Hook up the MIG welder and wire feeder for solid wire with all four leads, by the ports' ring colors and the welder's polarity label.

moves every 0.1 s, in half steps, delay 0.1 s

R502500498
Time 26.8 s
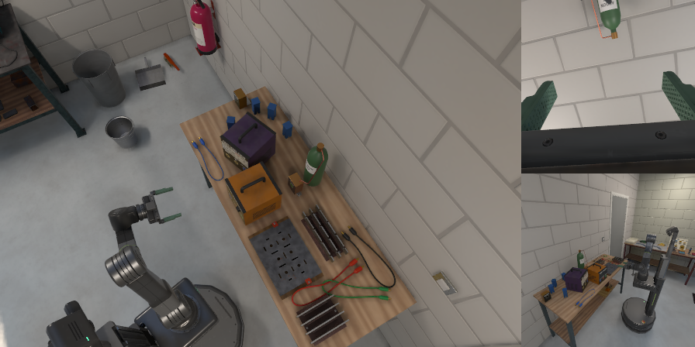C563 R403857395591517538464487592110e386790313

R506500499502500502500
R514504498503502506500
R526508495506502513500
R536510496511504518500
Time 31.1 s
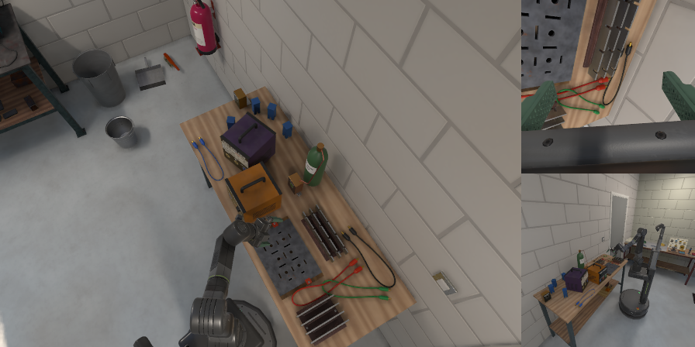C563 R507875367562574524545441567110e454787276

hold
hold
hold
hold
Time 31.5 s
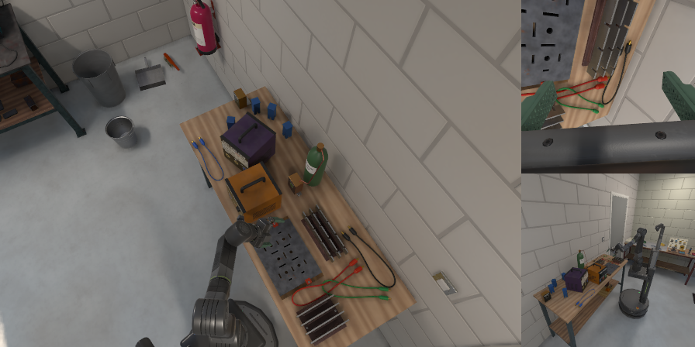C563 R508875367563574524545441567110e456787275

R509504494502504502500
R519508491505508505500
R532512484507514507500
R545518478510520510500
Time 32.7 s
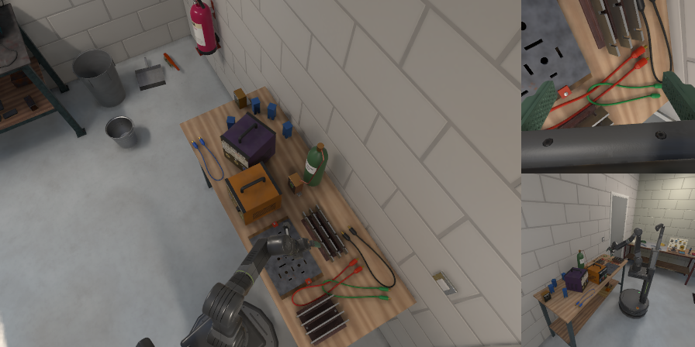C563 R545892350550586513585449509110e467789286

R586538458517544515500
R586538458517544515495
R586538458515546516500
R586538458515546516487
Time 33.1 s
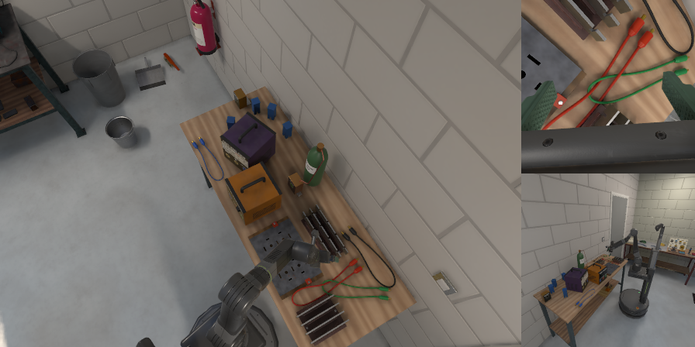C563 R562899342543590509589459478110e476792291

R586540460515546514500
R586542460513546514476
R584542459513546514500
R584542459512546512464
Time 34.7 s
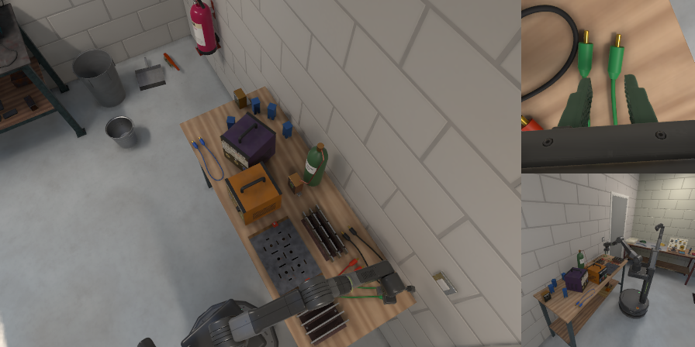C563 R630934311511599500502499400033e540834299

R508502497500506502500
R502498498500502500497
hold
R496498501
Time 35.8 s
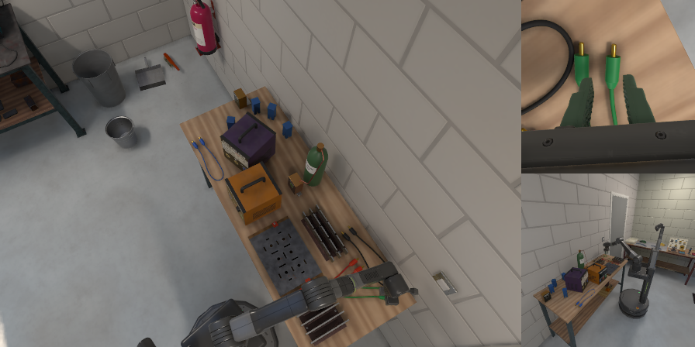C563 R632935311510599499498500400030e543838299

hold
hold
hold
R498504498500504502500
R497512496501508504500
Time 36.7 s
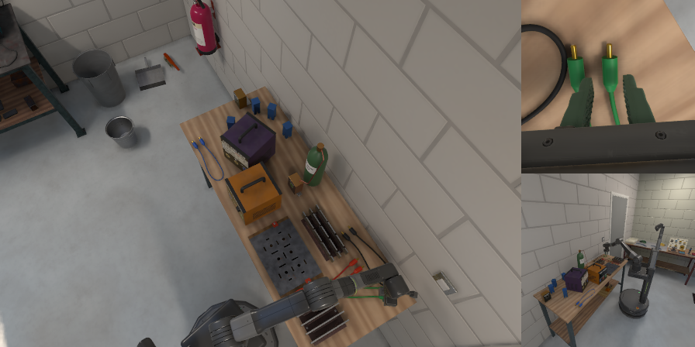C563 R632940310506600499488500401030e544841299

R498526498
R498520498500502500500
R498514500
R498508500
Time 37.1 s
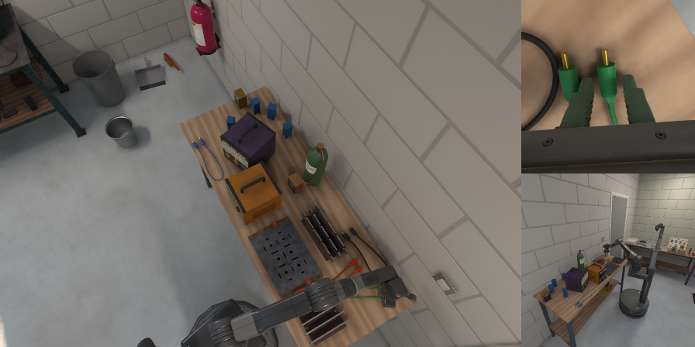C563 R632946309505600500484500401030e547845299

hold
R496500501
R496498501500500500470
R498498500
hold
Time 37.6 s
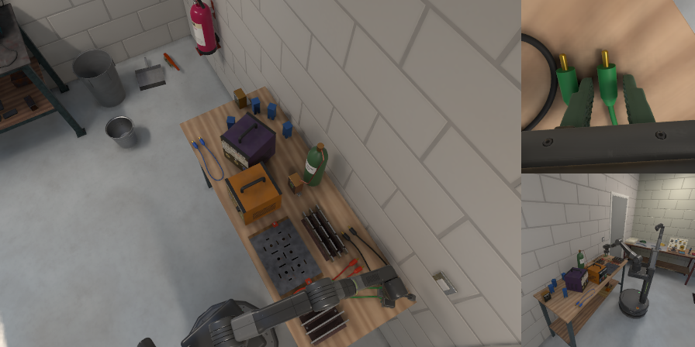C563 R632947309505600500484500401030e547846299

hold
hold
hold
hold
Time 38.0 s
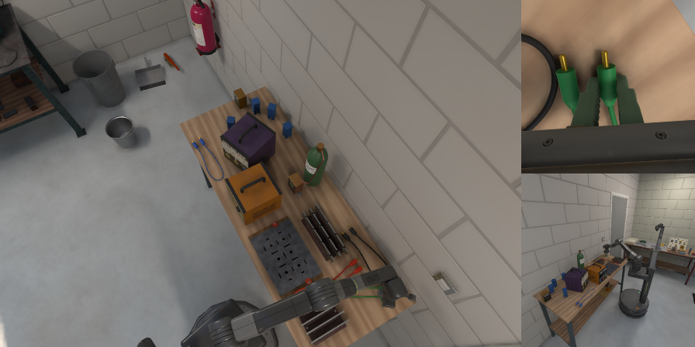C563 R632947309505600500484500401016e547846299

R496492501
R496484501
R494472501500500498500
R490462502499498496500
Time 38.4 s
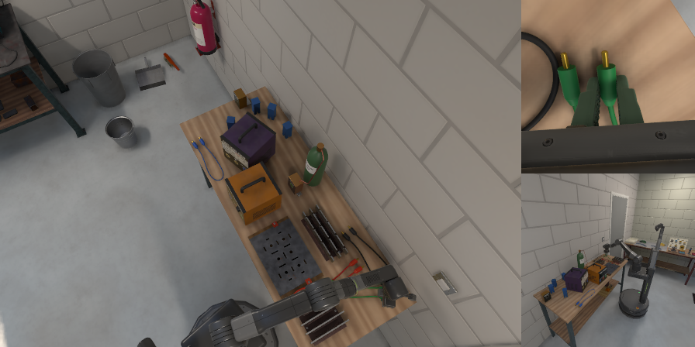C563 R632944309505600500484500401016e546844299

R480446503499496494500
R470434505499494494500
R461424507499494492500
R453420508498492490500
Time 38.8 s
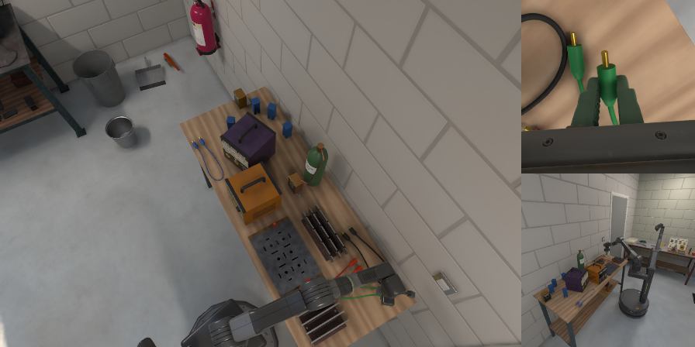C563 R628933310509600499488500401016e541836298

R445416512498490486500
R439414513498488486500
R437414513498488486500
R437414513500490486500
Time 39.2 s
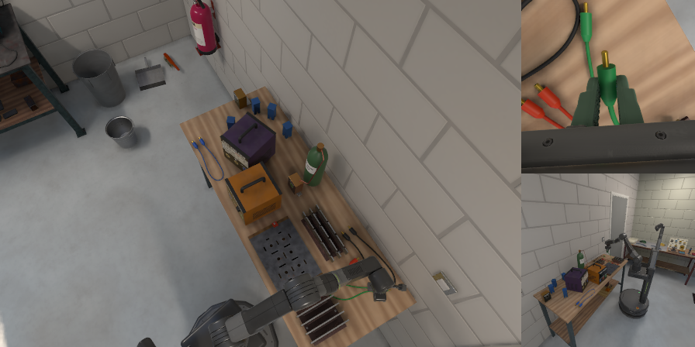C563 R616916313519598499495500400016e526818297

R438414515500490486500
R440414515500488486500
R439414513501488486500
R437414513501488486500
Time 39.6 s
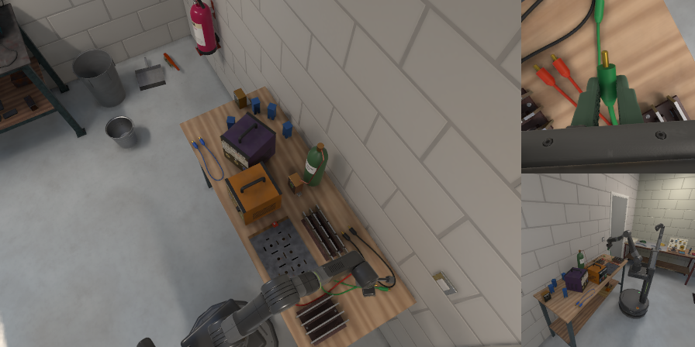C563 R603898316530595501504500400016e507804293

R440414515501488486500
R442414516501488486500
R446412518501490486500
R449408519502490487500
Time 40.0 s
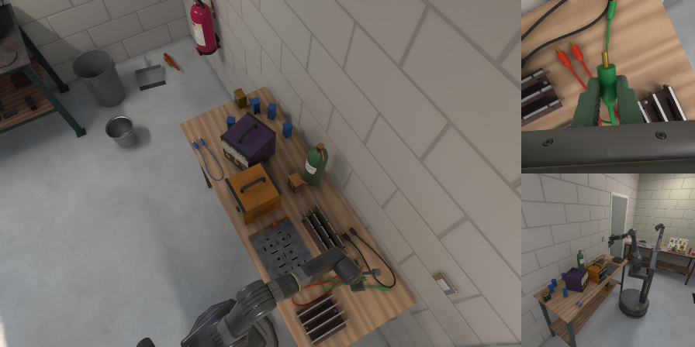C563 R591879319540591505512500401016e488794287

R455406522502490487500
R460404525502488487500
R464404529502488487500
R466402528502490487500
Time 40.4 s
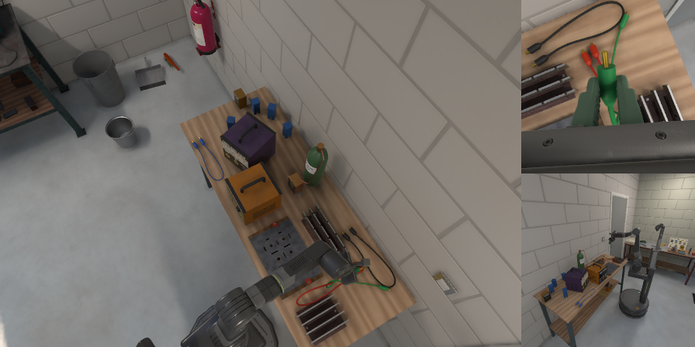C563 R582859324548587510520500402016e474789280

R469402530504490489500
R469402530504490489500
R469402530504490487500
R469402530504488487500
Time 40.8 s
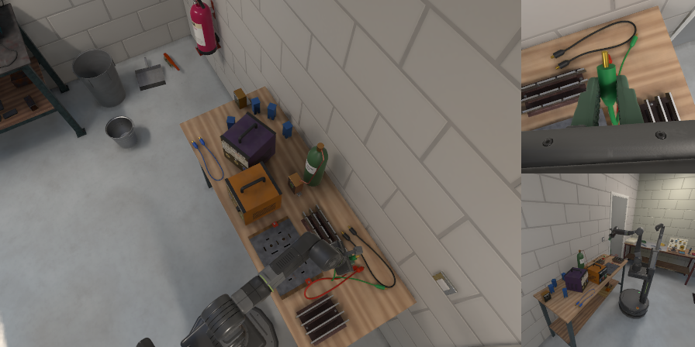C563 R575838330555582516527500404016e465788275

R469402530504488489500
R469402532504490489500
R469402532504490489500
R469402532506490487500
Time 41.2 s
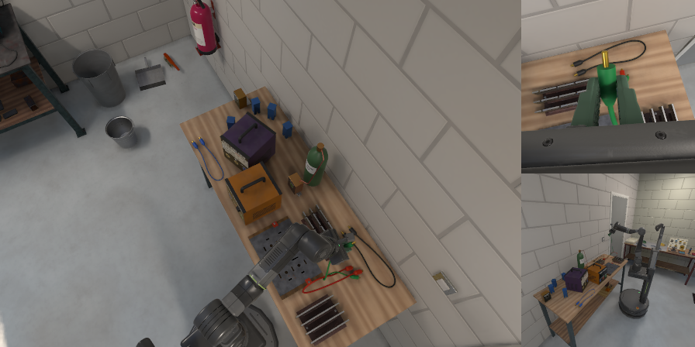C563 R568817337561576522535500406016e460787271

R469400530506488487500
R469402530506488489500
R471406530505490491500
R474414527505492491500
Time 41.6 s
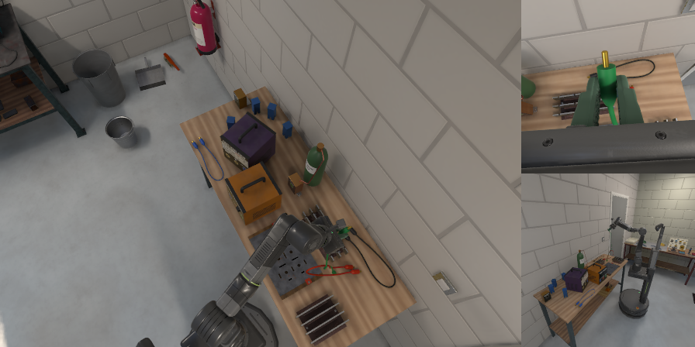C563 R562796344565570531542500409016e458787270

R478428522505492491500
R480442516505494493500
R486458513503496495500
R491474508501496496500
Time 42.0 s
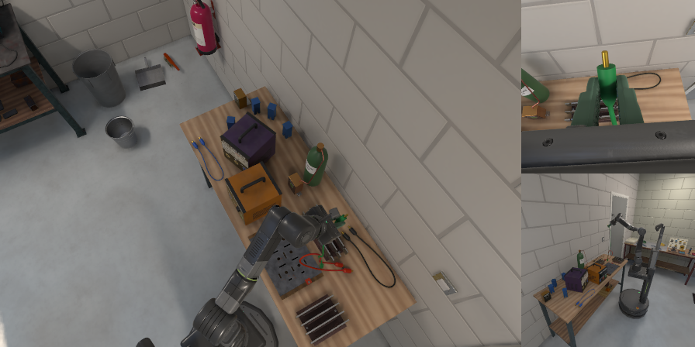C563 R557782348567565536547500412016e459787272

R496488503
hold
hold
hold
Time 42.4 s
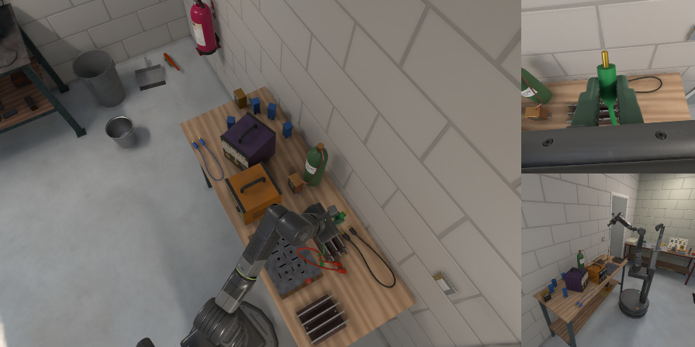C563 R557780349567564537548500412016e459787272

hold
hold
R500500498
hold
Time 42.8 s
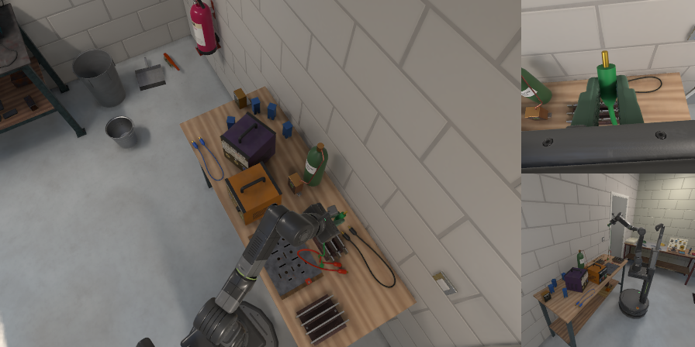C563 R557780349567564537548500412016e459787272

R500500498
hold
hold
hold
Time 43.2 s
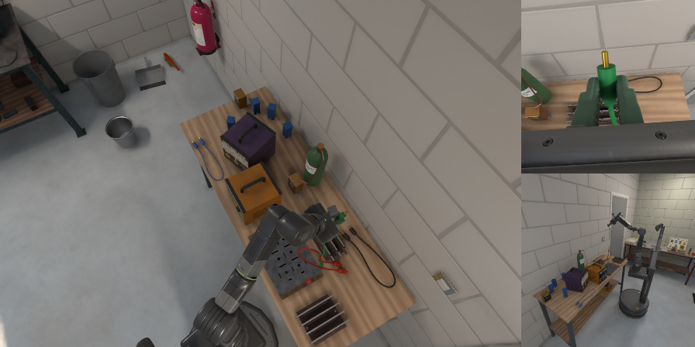C563 R557780349567564537548500412016e459787272

hold
hold
R502492498
R503486495502500498500
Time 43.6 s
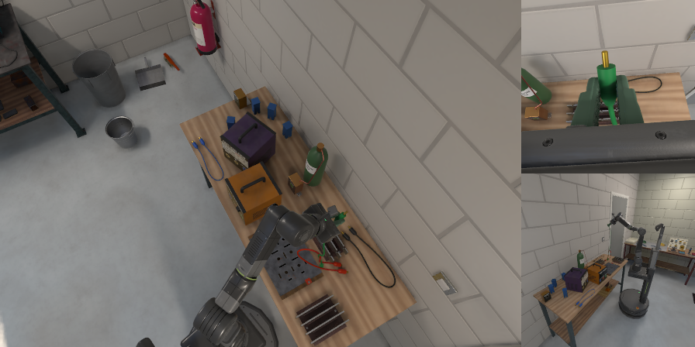C563 R557780349567564537548500412016e459787272

R505478491503500495500
R508468486503500493500
R511456482503500493500
R513448481505500493500
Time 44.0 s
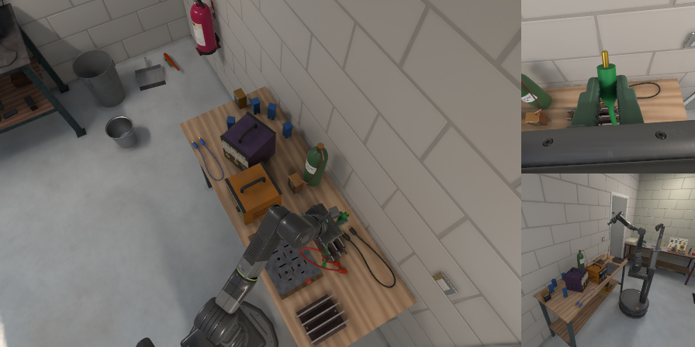C563 R559774347570561538548500412016e460787273

R515442479506500491500
R516438475506500489500
R516436475506500489500
R516436477504502489500
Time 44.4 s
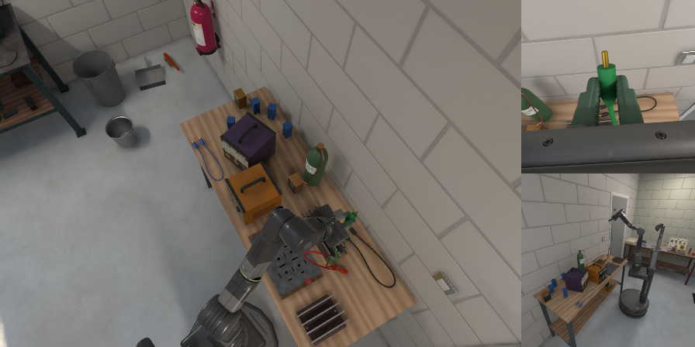C563 R562762343573554541548500412016e462787275

R517438479504502489500
R516438477506500489500
R516440477506500489500
R514444477505500491500
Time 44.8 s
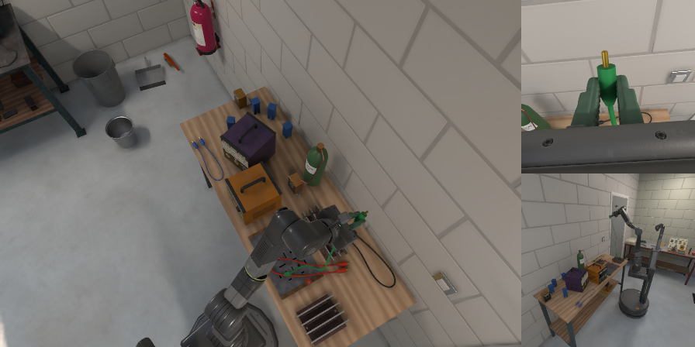C563 R566747337578546543548500412016e468788280

R511454484505500493500
R510462488503500493500
R506472491503500493500
R503482493
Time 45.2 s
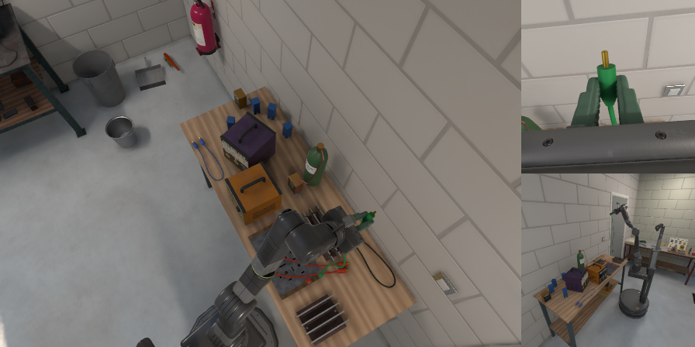C563 R568740335580542544548500412016e474790285

hold
hold
hold
hold
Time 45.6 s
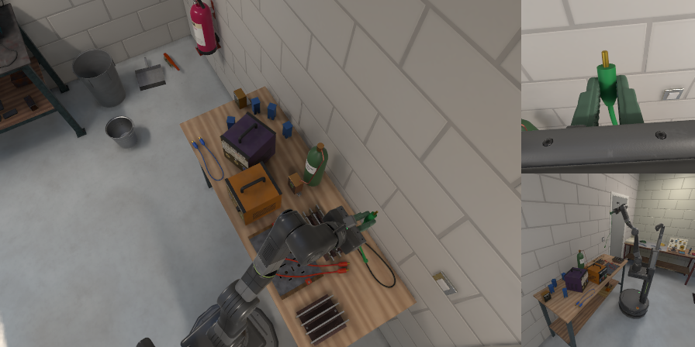C563 R569738334580541544548500412016e475790286

hold
hold
hold
hold
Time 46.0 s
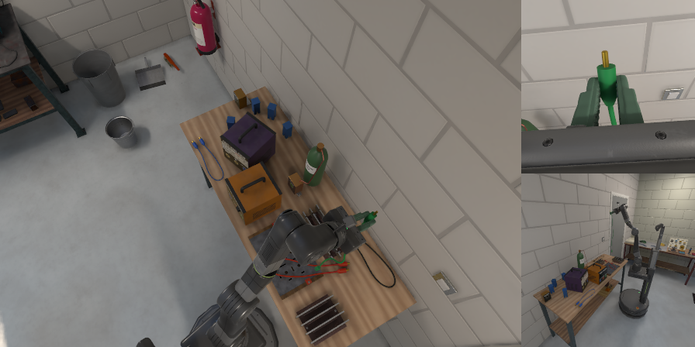C563 R569738334580541544548500412016e475790286

hold
hold
hold
hold
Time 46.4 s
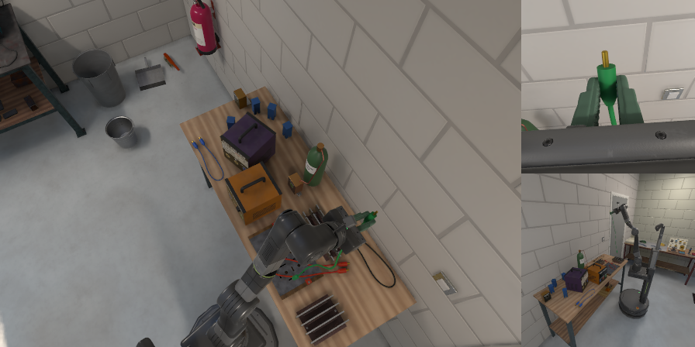C563 R569738334580541544548500412016e475790286

hold
hold
hold
hold
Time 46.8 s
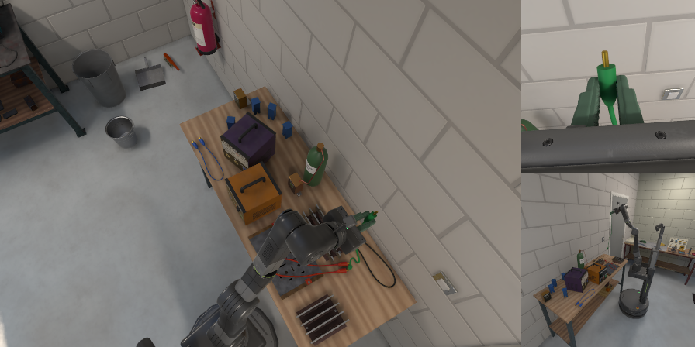C563 R569738334580541544548500412016e475790286

hold
hold
hold
hold
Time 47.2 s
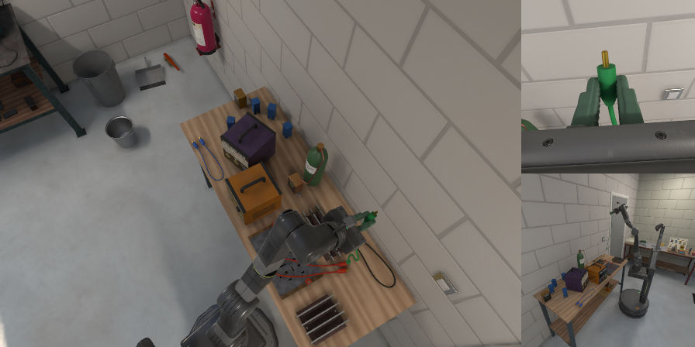C563 R569738334580541544548500412016e475790286

hold
hold
hold
hold
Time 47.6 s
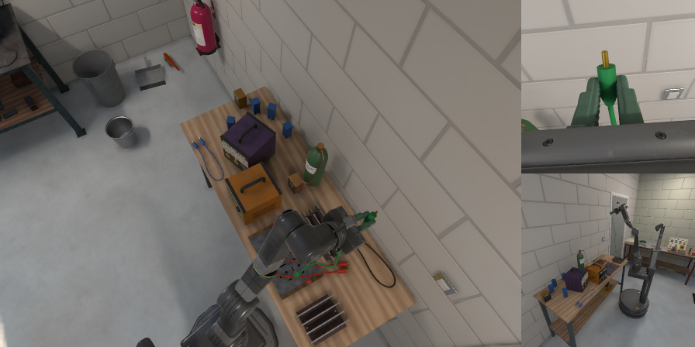C563 R569738334580541544548500412016e475790286

hold
hold
hold
hold
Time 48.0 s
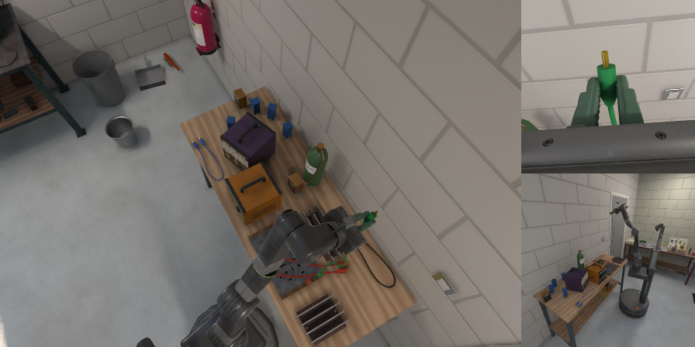C563 R569738334580541544548500412016e475790286

hold
hold
hold
hold
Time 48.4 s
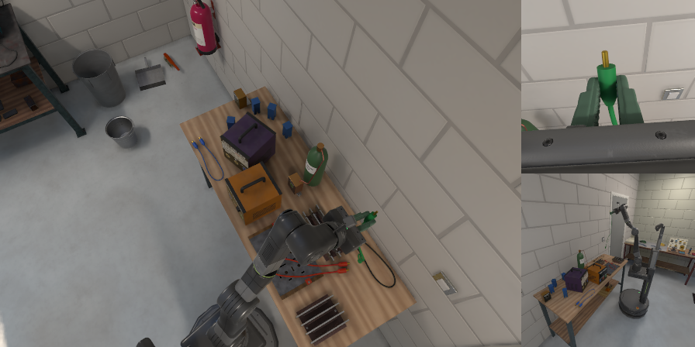C563 R569738334580541544548500412016e475790286

hold
hold
hold
hold
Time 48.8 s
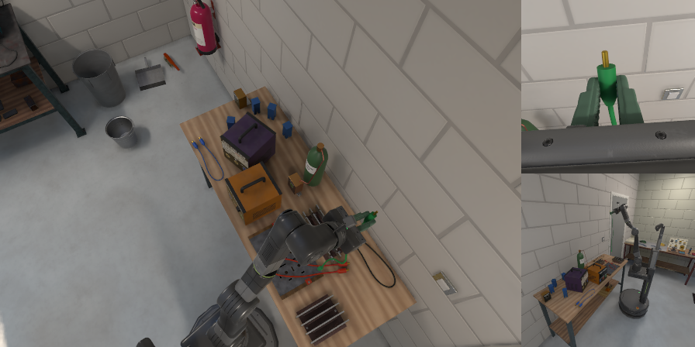C563 R569738334580541544548500412016e475790286

hold
hold
hold
hold
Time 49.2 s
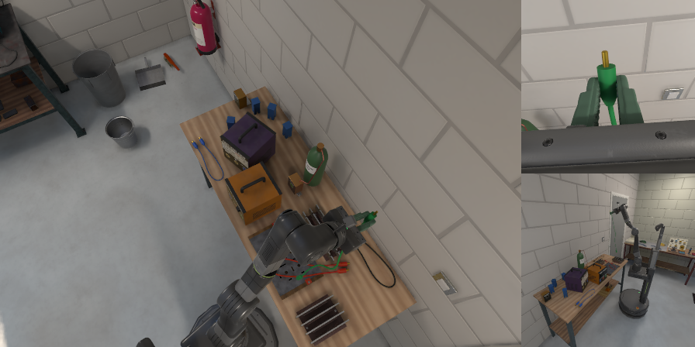C563 R569738334580541544548500412016e475790286

hold
hold
hold
hold
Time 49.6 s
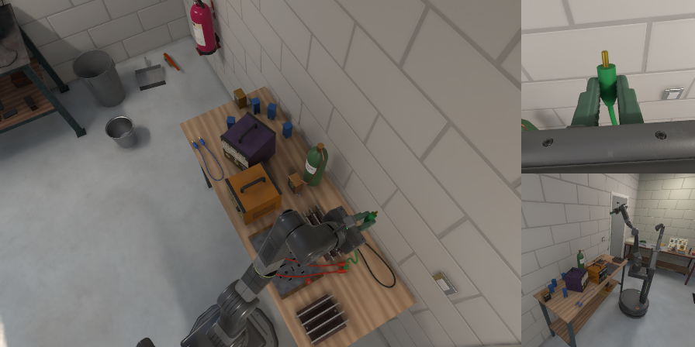C563 R569738334580541544548500412016e475790286

hold
hold
R498504502502498502500
R495512507507496505500
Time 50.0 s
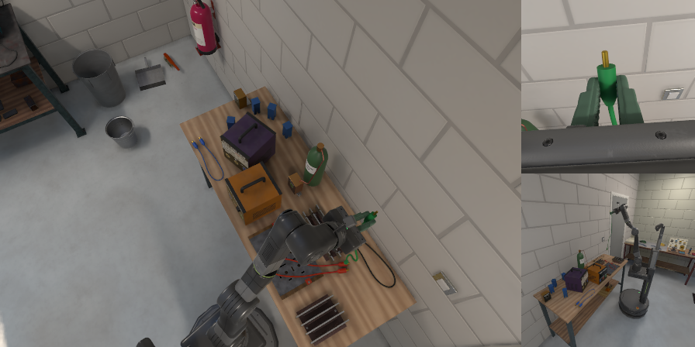C563 R569738334580541544548500412016e475790286

R492524514512492510500
R489534518515486516500
R486548527518482521500
R484558533521480527500
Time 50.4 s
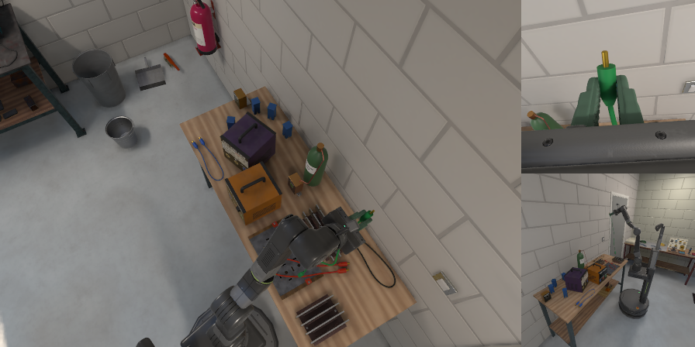C563 R567744338572543554554513417016e471789281

R480568538522480533500
R479572540520478535500
R474578539518478533500
R470584538516480532500
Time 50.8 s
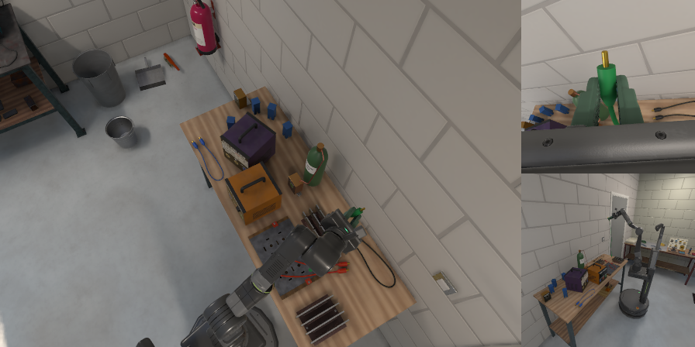C563 R564759346552548570560538430016e466788275

R464590537513482530500
R460594538513484528500
R458598538511486527500
R456602536510486525500
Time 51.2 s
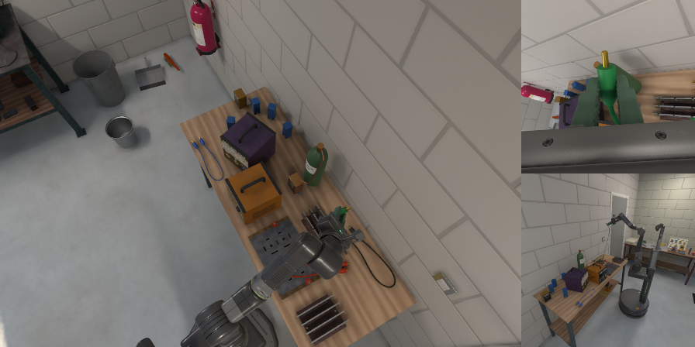C563 R556779355532549581557558442016e460787271

R454604537510484525500
R451606535508484525500
R453604535507486525500
R453604535505486526500
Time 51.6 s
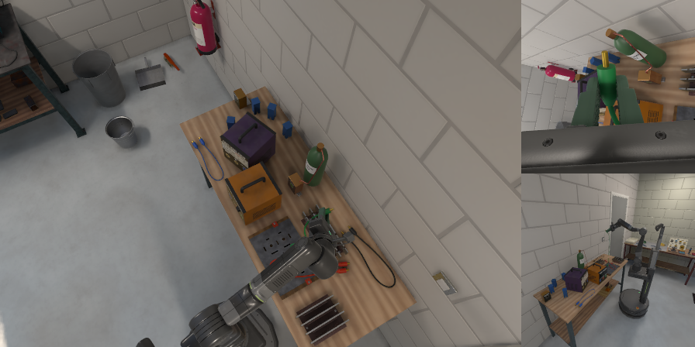C563 R546802363514548587551572453016e456787268

R454604537503484526500
R456606536503484526500
R462604539500486524500
R469602544498488521500
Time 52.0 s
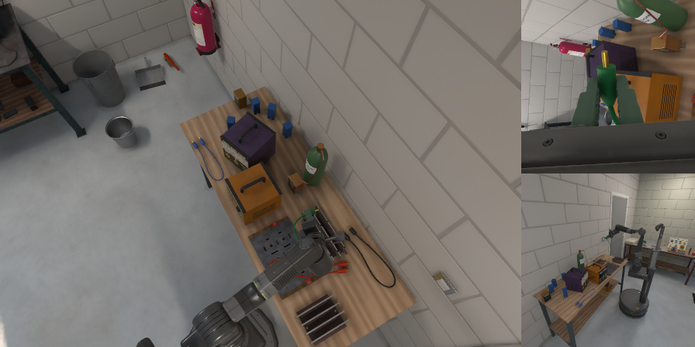C563 R537825371495546589541582460016e459787270

R477600551497490517500
R483598556496492513500
R492596560495494509500
R499596563495496507500
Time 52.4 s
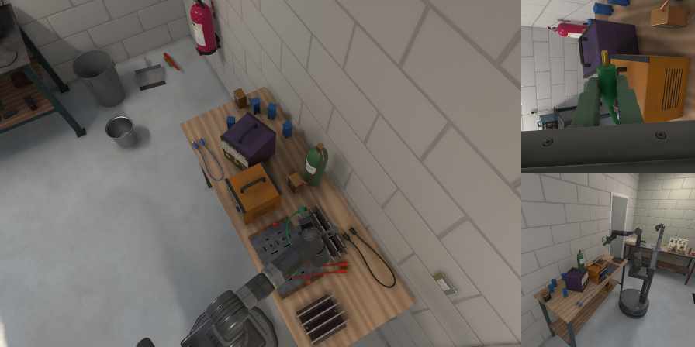C563 R532847382484547587534585460016e468788278

R504594568497498505500
R504594568497498505500
R504594568495498505500
R504594568494498503500
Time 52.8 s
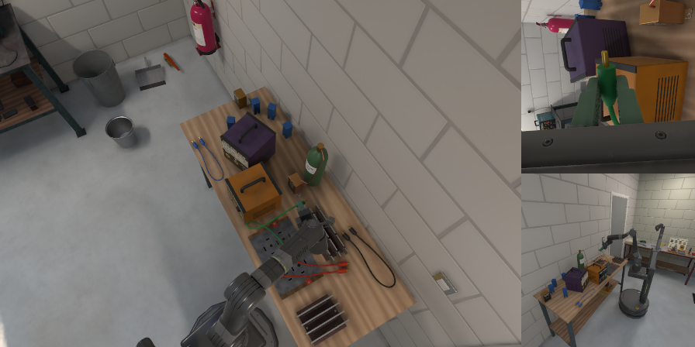C563 R533867397480549585532585458016e480792292

R504592568494498503500
R502590569497498505500
R496586570497498505500
R490582571494498503500
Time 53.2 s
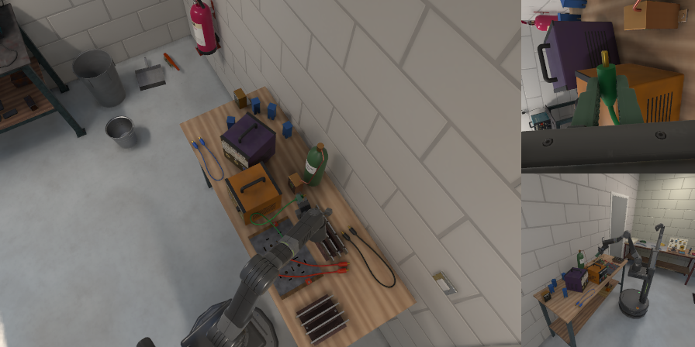C563 R534888413477552582530584455016e491801308

R477574575494498503500
R469566579497498505500
R461556578497498505500
R458548574497498505500
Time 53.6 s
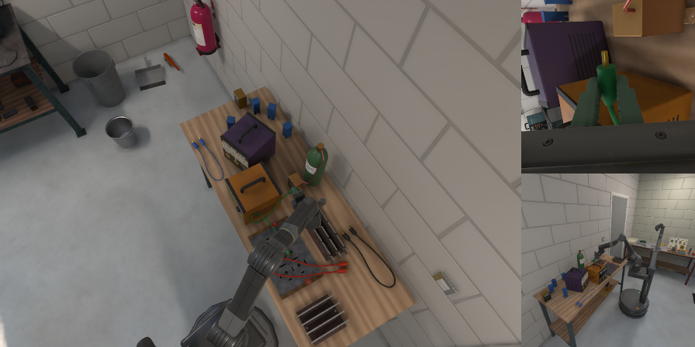C563 R529904429473554580528584453016e496812324

R461536564497498505500
R467528553496498503500
R474518537
R482510524500500502500
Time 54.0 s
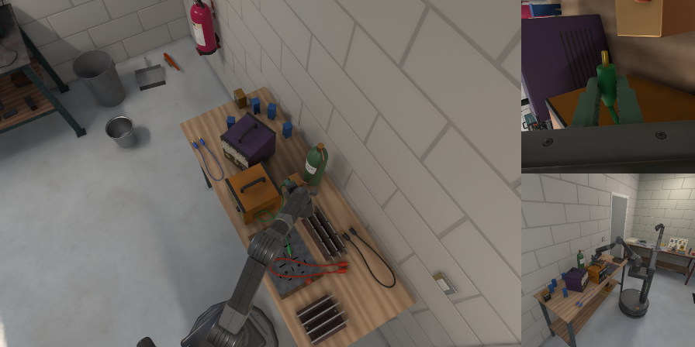C563 R521912443470556577527583451016e495820335

R492504510
hold
hold
hold
